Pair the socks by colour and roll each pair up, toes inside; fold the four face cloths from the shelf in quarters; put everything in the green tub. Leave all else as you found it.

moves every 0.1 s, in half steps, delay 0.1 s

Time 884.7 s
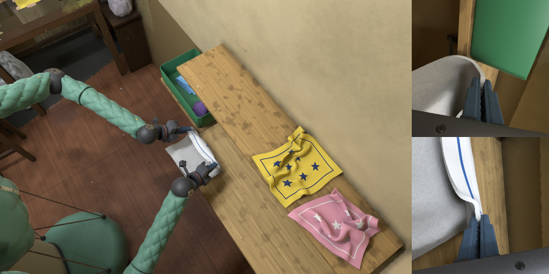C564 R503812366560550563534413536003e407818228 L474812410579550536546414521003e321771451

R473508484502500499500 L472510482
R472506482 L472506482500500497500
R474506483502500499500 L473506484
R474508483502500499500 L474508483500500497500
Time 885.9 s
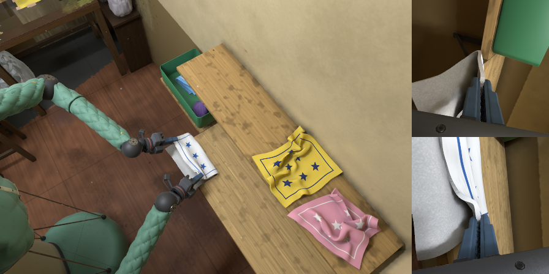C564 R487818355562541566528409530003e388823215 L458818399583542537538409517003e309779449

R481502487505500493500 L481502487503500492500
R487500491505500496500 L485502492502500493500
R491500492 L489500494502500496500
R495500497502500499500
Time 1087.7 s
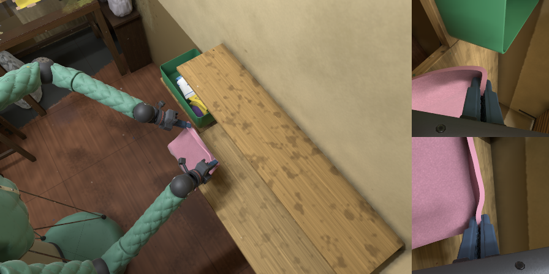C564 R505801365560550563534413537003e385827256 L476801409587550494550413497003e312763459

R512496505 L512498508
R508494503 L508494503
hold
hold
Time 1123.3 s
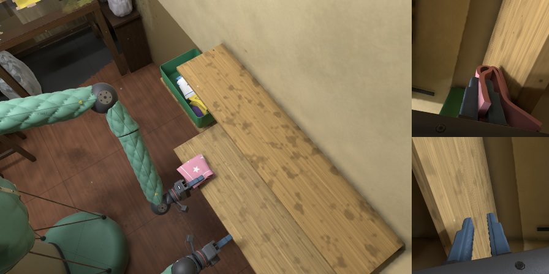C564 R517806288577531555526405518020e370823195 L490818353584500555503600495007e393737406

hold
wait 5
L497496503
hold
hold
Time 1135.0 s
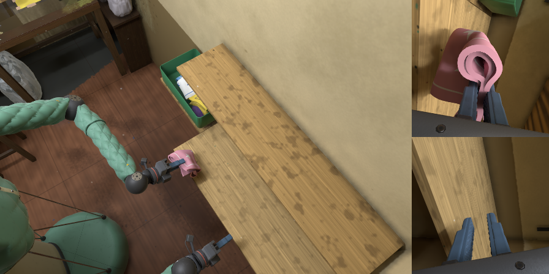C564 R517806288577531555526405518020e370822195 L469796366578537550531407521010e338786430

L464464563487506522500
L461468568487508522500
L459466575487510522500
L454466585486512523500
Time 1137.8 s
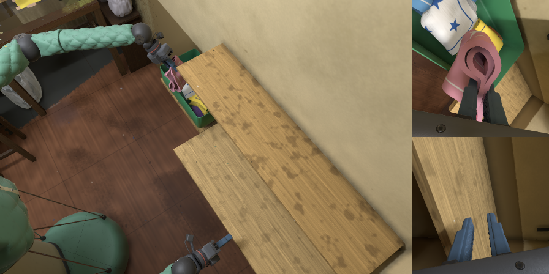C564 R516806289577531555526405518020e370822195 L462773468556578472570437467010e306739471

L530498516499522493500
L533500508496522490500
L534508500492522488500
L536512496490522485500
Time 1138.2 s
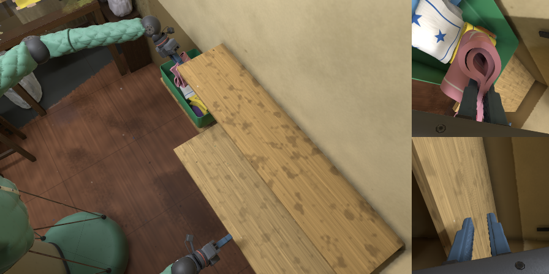C564 R516806288577531555526405518020e370822195 L469773471555574461561432458010e315743468

L535516491488520484500
L535516488488518484500
L531516487488516484500
L526512488488512486500
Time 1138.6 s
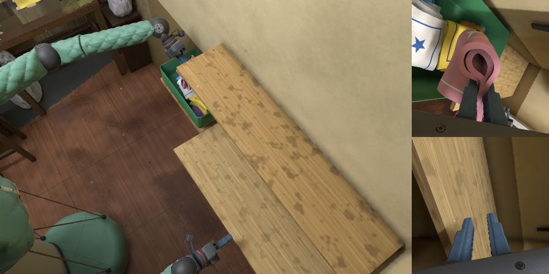C564 R516806288577531555526405518020e370822195 L476777470556565448549424457010e323747463

L518508490491508489500
L512504492493506492500
L503500495498504494500
hold
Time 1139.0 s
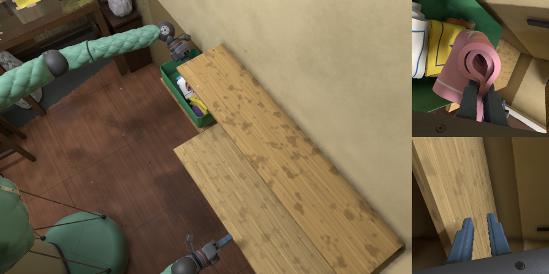C564 R516806288577531555526405518020e370822194 L480780468556557440540418459010e329752459

L497496500500500497500
hold
L499496498499500498500
L499496498
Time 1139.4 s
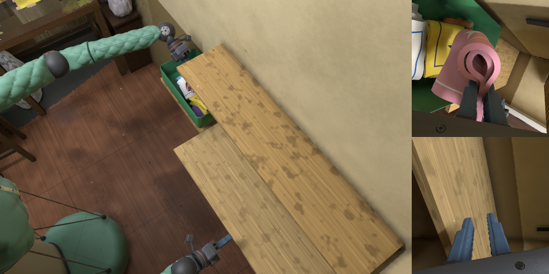C564 R516806288577531555526405518020e370822194 L480780468557556440539417459010e329752459

hold
hold
hold
hold
hold
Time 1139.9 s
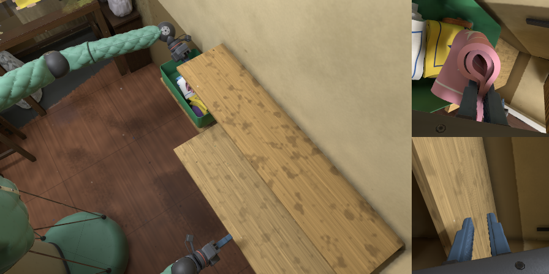C564 R516806288577531555526405518020e370822194 L480780468557556440539417460010e329752459

L499498496
L502500493
L508502488499502498500
L511506482
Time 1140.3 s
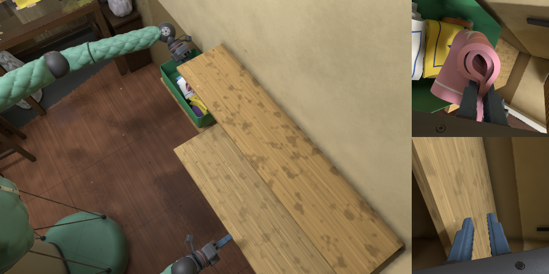C564 R516806288577531555526405518020e370822194 L481780467557556440539417460010e329752458

L513508478499504496500e531500487
L513510478e529502485
R499496498 L511510480499502498500
L510514481499502498500
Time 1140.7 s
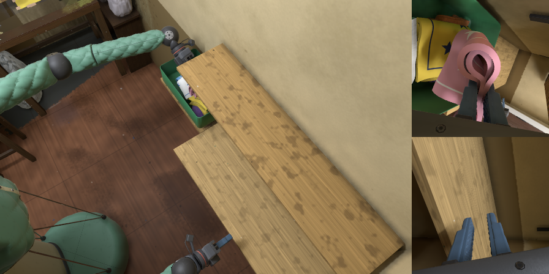C564 R517806288577531555526405518020e370822194 L484783463556555438537416459010e332753457

L508514485
L505512488499502498500
L503512492
L500512494
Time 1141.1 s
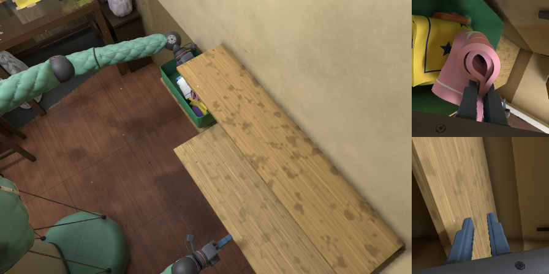C564 R517806288577531555526405518020e370822194 L486787460556554437537416460010e335755454

L499514496
L497514497
L499514498
L499514498
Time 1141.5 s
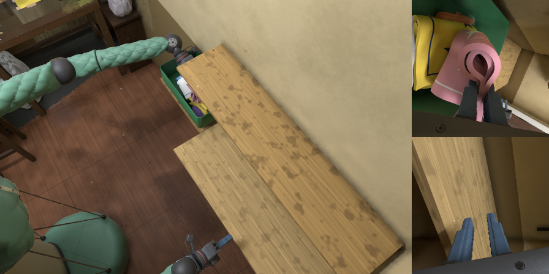C564 R517806288577531555526405518020e370822194 L486790460556554437537416460010e335756453

L497512500
L495510504502500499500
L491510508
L488510510503502500500
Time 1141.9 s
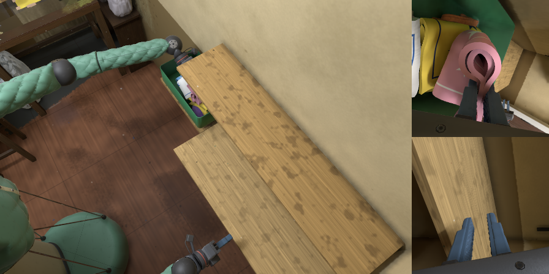C564 R517806288577531555526405518020e370822194 L486793461556555438537416459010e336757453

L486508515504502502500
L485508516504500502500
L483510517503500503500
L482508519503500503500
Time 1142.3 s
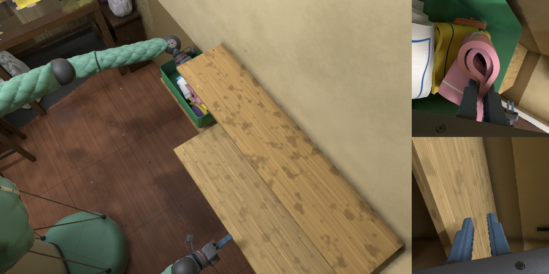C564 R517806288577531555526405518020e370822194 L484796464555557439538418457010e335757453

L484506519504500502500
L483506517504500502500e510488502
L483506517505502503500e514486501
L483504520505502503500
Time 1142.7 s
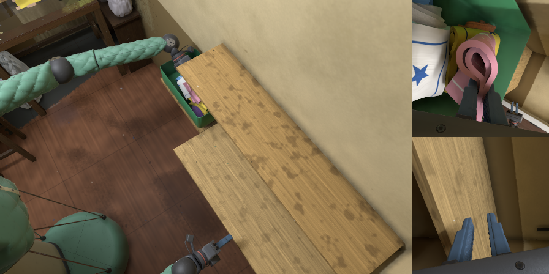C564 R517806288577531555526405518020e370822194 L481799468553560440540420456010e333756454

L483506517505500503500
L483506520507500505500
L481506521507500505500
L481506521507500505500
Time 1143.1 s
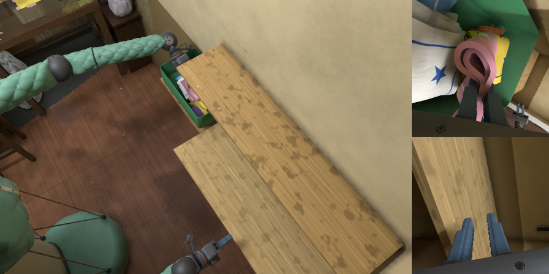C564 R517806288577531555526405518020e370822194 L477801473551564443543423452010e332755456

L482506519507500505500
L483502514507502505500
L488500510
L492500507503500503500
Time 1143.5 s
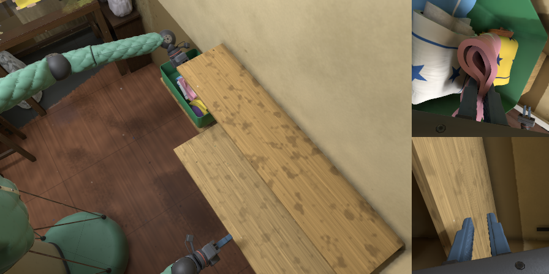C564 R517806288577531555526405518020e370822194 L474802476549567445545426449010e331754457

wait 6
L497496497
hold
hold
hold
L499498498500500500510
L499496498500500500505
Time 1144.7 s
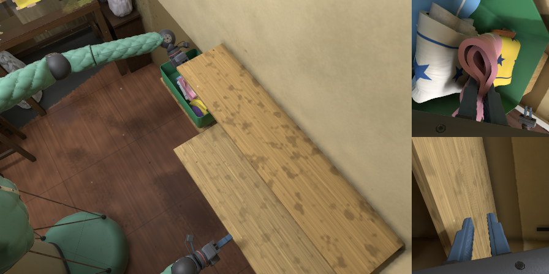C564 R517806288577531555526405518020e370822194 L474802476548568445545427449010e330754457

hold
hold
hold
hold
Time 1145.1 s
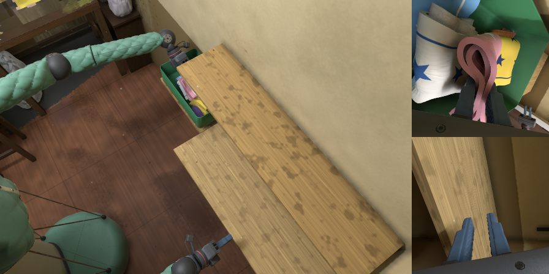C564 R517806288577531555526405518020e370822194 L474802476548568445546427449015e331754457

L497496500502500499514
hold
L497494500500500500524
hold
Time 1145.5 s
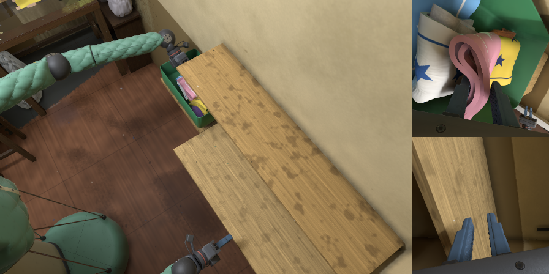C564 R517806288577531555526405518020e370822194 L474802477549568445545427449029e330754457

L497492500500500500515
hold
L497492500
L496488501
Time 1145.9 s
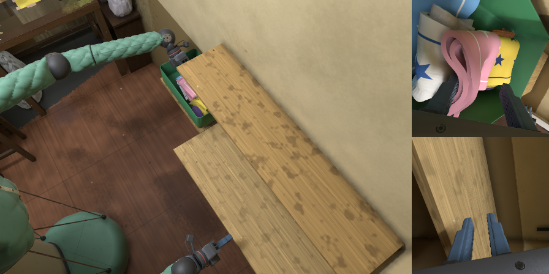C564 R517806288577531555526405518020e370822194 L474802477548568445545427449058e330753458

L493486504
L490482506
L488478510
L485474513
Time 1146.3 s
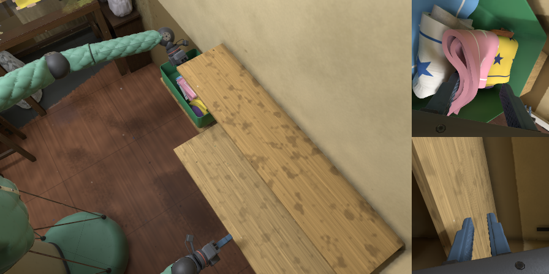C564 R517806288577531555526405518020e370822194 L472799478548568445545427449058e329752459

L483474514500500500503e507484505
L483474514
L485472516
L486476512
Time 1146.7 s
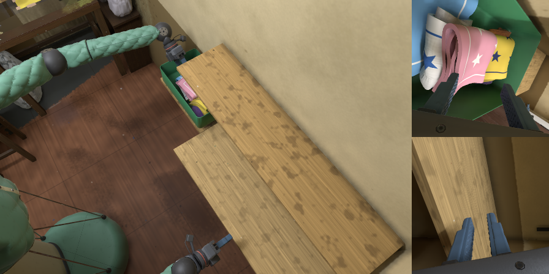C564 R517806288577531555525405518020e370822194 L470795481548568445545427449061e326750461

L488478510
L489482509
L492486507
hold
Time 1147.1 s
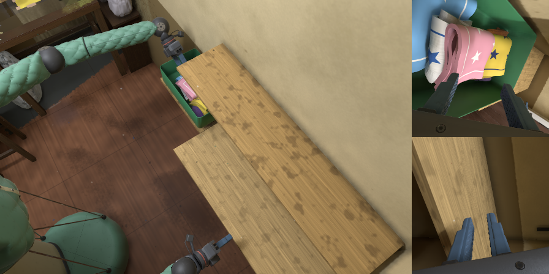C564 R517806288577531555526405518020e370822194 L468791484548568445545427449061e325748462

hold
hold
hold
L497496497
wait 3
L499494498501500502507
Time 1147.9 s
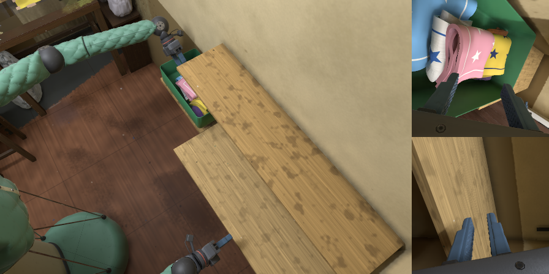C564 R517806288577531555525405518020e370822194 L467790484548568445545427449061e324748462

L499488498503498503513
L500482497505498503500
L500478500507498505509
L500472500508496506500
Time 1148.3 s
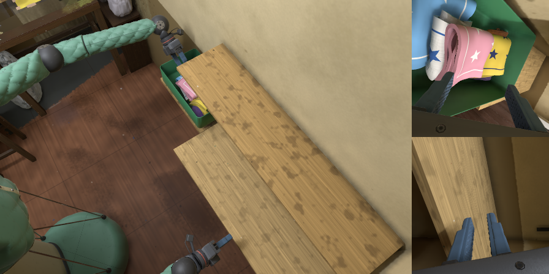C564 R517806288577531555526405518020e370822194 L467788484547571447547429448080e324747463

L500466500509494508506
L500464500511496509500
L500464503509496511506
L501460502511494509500e522466504
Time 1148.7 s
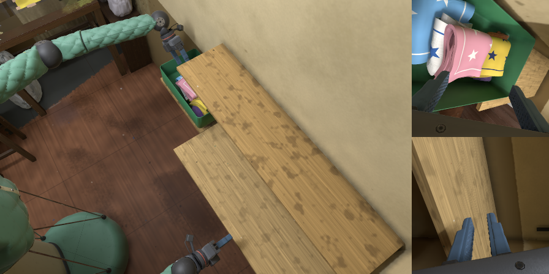C564 R516806288577531555525405518020e370822194 L468781485544577454554437445092e325741465

L501462502511494509506
L498462501511496509500
L500466500509496511506
L500470500508496509500
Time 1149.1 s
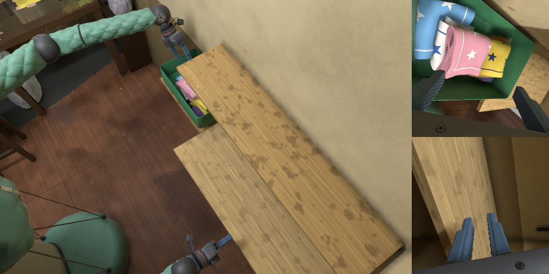C564 R516806288577531555525405518020e370822194 L468774485540584462561445442104e325734467

L500474500507496508506
L499480498504498505500
L499484498503498503500
hold
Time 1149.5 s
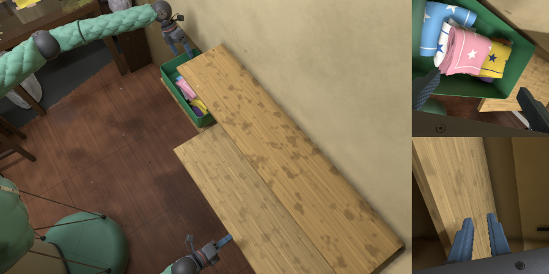C564 R517806288577531555526405518020e370822194 L468771486537586466564450442110e327731467

hold
hold
R499498498500500500505 L496496495
R497496500500500500511 L493496492500498500500
L490494488500494500500
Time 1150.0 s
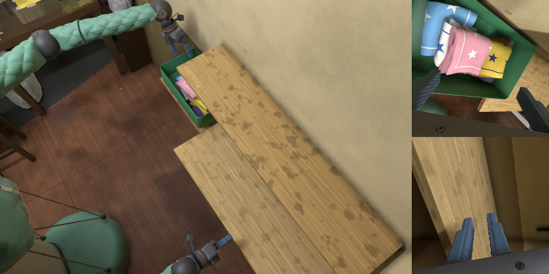C564 R517806288577531555526405518022e370822194 L468771485537586466564450442110e326731467

R496494498500500500505 L484494482500490497500
R494492500 L480492477500486497500
R494490500500500500506 L475492474499484498500
R496490501498500501500 L475490468499484498500e472504508
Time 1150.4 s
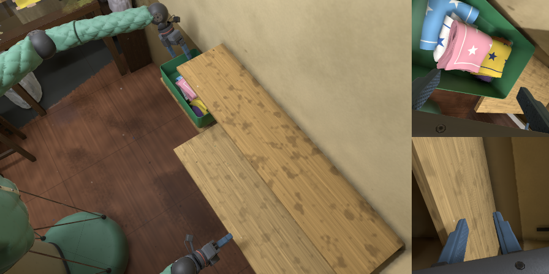C564 R516805289577532555526405518042e369822194 L465770481541586469568449448110e318733470

R496492501498500501506 L471494467499482498500e465506509
R493490501498500501500 L470492462497480497500e461504510
R492490499498500501505 L467492462497480497500
R493488501 L467490462497478497500
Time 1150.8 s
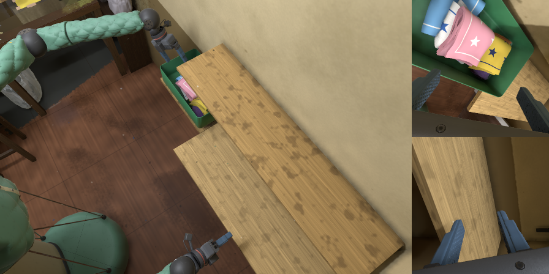C564 R515804289577533555527406519053e370823195 L459769474546585474574447458110e307733473

R493490501500500503506 L469494461497478497500
R491490502 L469494458497478497500
R493488501498500501506 L468492459500480497500
R493488501497500503500 L469494461500482497500
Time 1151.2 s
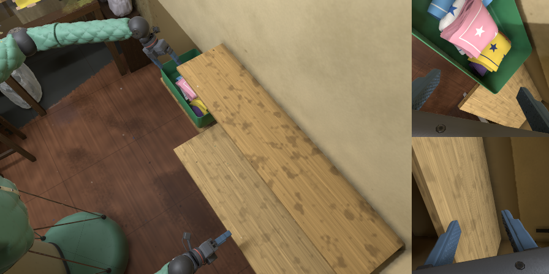C564 R514802290576534555528406520059e370823195 L453768468551584480578445470110e299734474

R493486501497500503505 L469496461497482497500
R491488502e506504516 L472496458497482497500
R490488501500500503506 L470496460499482496500
R490488501 L469496455499482496500
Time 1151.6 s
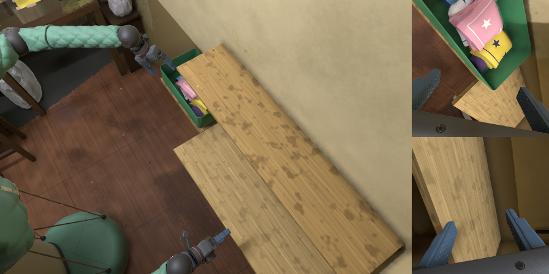C564 R512800290576536554529407522070e370823196 L447768460555583487580444481110e291734475

R493486501498500501505 L465496451499480496500
R493488501498500501500 L466496445500478494500
R493488501498500501506 L464496444500478494500
R493490501500500503500 L464496444500480494500
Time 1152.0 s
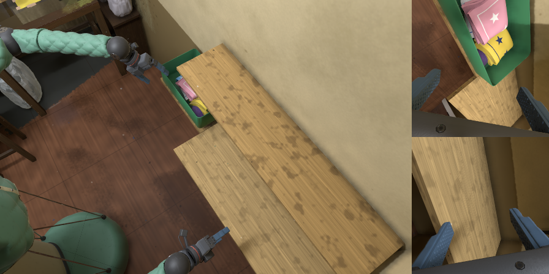C564 R510798291575538554531407522081e371823197 L440767450559580495580440494110e284735475

R493490501500500503506 L464496444499480493500e485508497
R494490500498500501500 L466498445500480494500e490508498
R494490500498500501505 L466496448500480494500
R494492500 L469494452500482494500
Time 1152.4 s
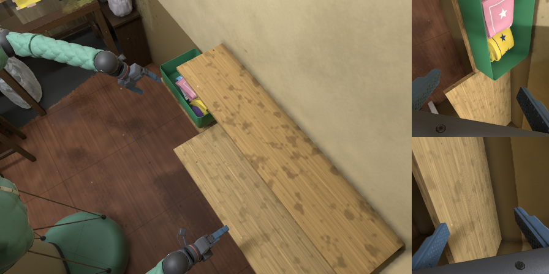C564 R509796291575539554532408523093e371823197 L433767438563578505577437506110e279736475

R494492500498500501506 L472496455500484494500
R497494500 L477498461502486496500
R497494500500500500506 L481498469500488497500
L486496478500492497500
